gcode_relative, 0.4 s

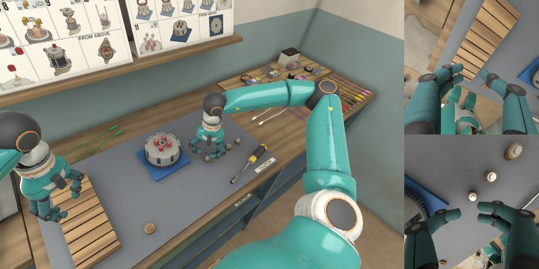R 472 -224 67, -1 -1 -100, -71 -70 1, 26, tips 0 -26 130, 12 17 131, -12 17 131. L 479 208 185, 0 0 -100, 50 -87 0, 30, tips 0 24 145, 12 -23 147, -12 -23 147. Base. Camera 130 133 692, 50 -47 -73, -60 -79 9

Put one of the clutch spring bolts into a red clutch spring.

T1 G91 G1 X-0.9 Y-0.8 Z-16.9 A0.0 B0.0 C0.0 S19.4
T1 M100 (thumb) 0.0 2.9 -0.9
T2 G91 G1 X0.0 Y0.0 Z0.0 A0.0 B0.0 C0.0 S29.5
